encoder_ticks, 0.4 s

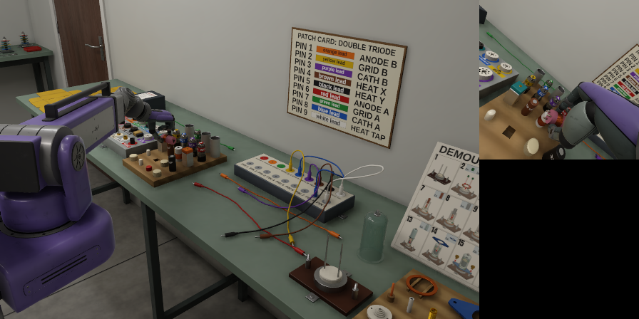R joints -36 83 68 -44 -51 63, 649 312 127, 24 -3 -97, 96 -14 24, 6, tips 16 27 122, 16 65 123, 7 32 71, -8 28 65, -17 31 57. Torso joints 714. Base. Camera -275 -760 708, 70 57 -43, 63 -78 1
1642,2990,68,1546,1473,2763,6,16,27,122,16,65,123,7,32,71,-8,28,65,-17,31,57,714,0,0,2048

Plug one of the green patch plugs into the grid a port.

1714,2999,56,1544,1454,2771,0,16,36,119,17,55,121,7,32,71,-8,28,64,-17,31,57,714,0,0,2048
